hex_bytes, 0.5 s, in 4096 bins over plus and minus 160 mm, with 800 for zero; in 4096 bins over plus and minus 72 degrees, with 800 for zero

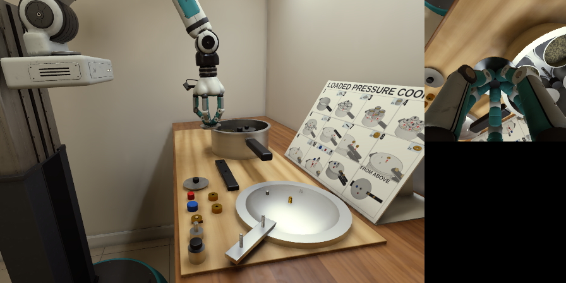R -14 180 825, 0 100 0, 100 0 1, 12, tips 0 -14 146, 13 -4 146, 8 11 146, -8 11 147, -14 -5 146. Base. Camera 328, -1 30 96, 100 4 0

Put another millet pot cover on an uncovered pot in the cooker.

CF8A61810800800800FFE800800800800800800800800800800800800800800800800800800
